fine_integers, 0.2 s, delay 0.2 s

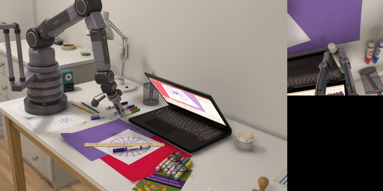R 385 -166 808, 30 31 -90, -73 69 -1, 13. Camera 557 -1588 1432, -5 93 -35, 100 6 2
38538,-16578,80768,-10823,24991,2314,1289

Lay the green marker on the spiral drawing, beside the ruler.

37927,-24123,81315,-7241,26052,1484,0
